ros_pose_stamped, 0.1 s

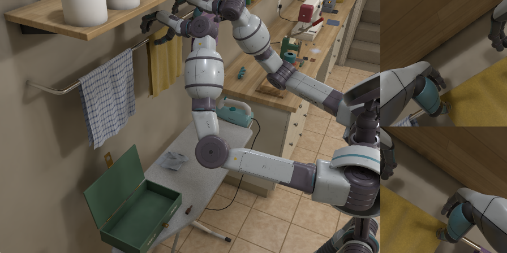R 905 -184 1639, 71 1 -70, 70 2 71, 42, tips 22 27 154, 30 89 155, 6 89 154. L 898 52 1635, 70 2 -71, -71 -1 -70, 42, tips 21 -27 153, 30 -89 155, 6 -89 154. Base. Camera 93 1224 2210, 38 -72 -59, -88 -48 2
right_pose: {position: {x: 0.9055, y: -0.1842, z: 1.6387}, orientation: {x: 0.643, y: 0.662, z: 0.273, w: 0.271}}
right_gripper: {position: 0.0420}
right_thumb: {thumb_x: 0.0216, thumb_y: 0.0267, thumb_z: 0.1536}
right_index: {index_x: 0.0296, index_y: 0.0891, index_z: 0.1547}
right_middle: {middle_x: 0.0058, middle_y: 0.0891, middle_z: 0.1544}
left_pose: {position: {x: 0.8978, y: 0.0519, z: 1.6346}, orientation: {x: -0.662, y: 0.647, z: -0.262, w: 0.273}}
left_gripper: {position: 0.0418}
left_thumb: {thumb_x: 0.0213, thumb_y: -0.0267, thumb_z: 0.1532}
left_index: {index_x: 0.0298, index_y: -0.0887, index_z: 0.1550}
left_middle: {middle_x: 0.0060, middle_y: -0.0890, middle_z: 0.1543}
base: {forward: 0.0000, left: 0.0000, turn_left: 0.000}

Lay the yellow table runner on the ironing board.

right_pose: {position: {x: 0.9119, y: -0.1849, z: 1.6317}, orientation: {x: 0.642, y: 0.662, z: 0.274, w: 0.272}}
right_gripper: {position: 0.0419}
right_thumb: {thumb_x: 0.0218, thumb_y: 0.0266, thumb_z: 0.1537}
right_index: {index_x: 0.0296, index_y: 0.0886, index_z: 0.1551}
right_middle: {middle_x: 0.0055, middle_y: 0.0898, middle_z: 0.1542}
left_pose: {position: {x: 0.9042, y: 0.0513, z: 1.6286}, orientation: {x: -0.661, y: 0.647, z: -0.264, w: 0.274}}
left_gripper: {position: 0.0415}
left_thumb: {thumb_x: 0.0215, thumb_y: -0.0267, thumb_z: 0.1537}
left_index: {index_x: 0.0298, index_y: -0.0889, index_z: 0.1550}
left_middle: {middle_x: 0.0060, middle_y: -0.0888, middle_z: 0.1541}
base: {forward: 0.0001, left: 0.0000, turn_left: 0.000}
